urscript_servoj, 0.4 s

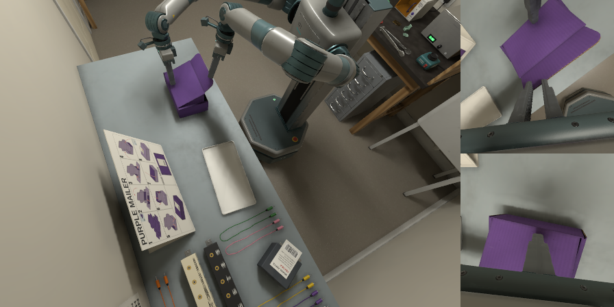R joints 100 16 -100 59 -64 78 37, 760 -53 103, -2 30 -95, 4 -95 -30, 0. L joints 125 15 -109 104 -77 76 55, 593 24 195, 28 7 -96, -44 -88 -19, 20. Torso joints 590. Base. Camera 839 679 960, -23 -32 -92, -93 35 11
servoj([1.7472, 0.2845, -1.7514, 1.0232, -1.1164, 1.3562, 0.6455]) # right
rq_move(255) # right
servoj([2.1770, 0.2704, -1.9096, 1.8207, -1.3356, 1.3306, 0.9661]) # left
rq_move(216) # left
set_torso([0.590])
set_base([0.000, 0.000, 0.0000])

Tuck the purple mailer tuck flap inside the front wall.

servoj([2.1341, 0.2496, -1.9009, 1.6569, -1.1739, 1.3835, 1.0978]) # left
set_base([0.000, 0.000, -0.0003])
